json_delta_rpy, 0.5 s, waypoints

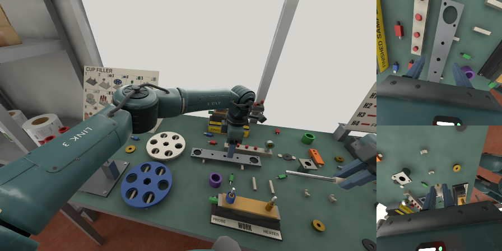R 422 -328 137, 1 30 -95, -100 1 -1, 17. L 544 -48 75, 0 0 -100, -100 -4 0, 67. Base. Camera 114 19 484, 78 17 -60, 22 -98 0

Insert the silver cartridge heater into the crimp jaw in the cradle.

{"right": {"position": {"x": -79.8, "y": 3.8, "z": -84.5}, "rotation": {"roll": 0.3, "pitch": 0.5, "yaw": 0.0}, "grip": 0.00}, "left": {"position": {"x": 0.0, "y": 0.1, "z": 0.1}}, "base": {"forward": 0.0, "left": 0.1, "turn_left": 0.0}}
